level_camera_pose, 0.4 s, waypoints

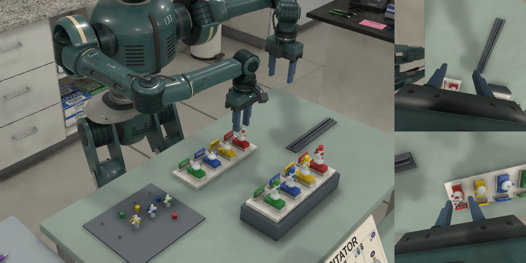R 146 850 1337, 0 100 0, -67 0 -74, 37. L 278 759 1488, 0 100 -1, 73 0 -68, 60. Base. Camera 946, 1 55 84, 100 -1 0
R537712584500600500433500426037 L569690622500600499573500432060 B500500500

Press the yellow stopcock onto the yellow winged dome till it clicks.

R513709555500600500432500427039
